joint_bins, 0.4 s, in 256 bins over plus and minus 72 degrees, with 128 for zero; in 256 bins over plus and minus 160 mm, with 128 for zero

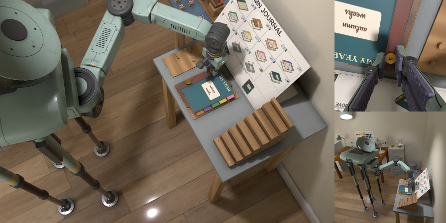R joints -64 94 86 103 85 93 114, 715 105 835, 1 0 -100, -45 89 0, 17. Torso joints 612. Base. Camera 425 -567 2198, 5 37 -93, 98 -22 -3

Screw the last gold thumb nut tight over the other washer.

128 126 126 128 130 130 206 1 127 128 128 128
